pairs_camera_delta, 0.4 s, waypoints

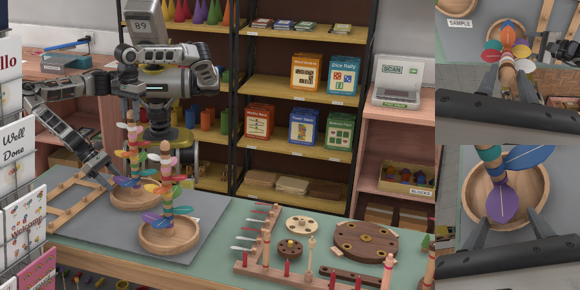R -369 137 1801, 69 72 7, -32 40 -86, 69. L -289 -98 1664, 0 91 42, -86 -21 46, 36. Base. Camera 1800, 0 -91 -42

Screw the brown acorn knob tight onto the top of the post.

R: position x=-1 y=+6 z=+4 rotation rx=+0.1 ry=-0.5 rz=+0.7 | L: position x=+0 y=+1 z=+0 rotation rx=+0.0 ry=-46.6 rz=-21.6 | base forward=+0 left=+0 turn_left=+0.0
